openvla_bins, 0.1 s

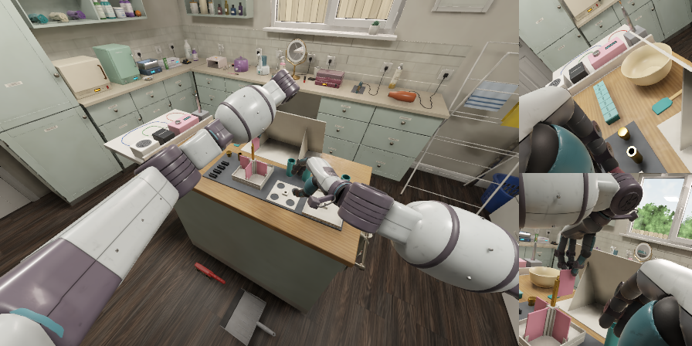R 125 28 624, -37 32 88, 7 -93 36, 50, tips 22 23 153, 30 93 155, 6 94 154. L -13 -174 834, 0 72 69, 88 33 -35, 0, tips 22 -47 153, 30 -67 155, 6 -68 154. Base. Head 0 43. Camera 648, 0 -73 -68

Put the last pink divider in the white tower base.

128 128 128 128 128 128 109 128 128 128 128 128 128 128 128 128 129 129 129 127 127 127 0 128 128 128 128 128 128 128 128 128 128 128 128 128 128
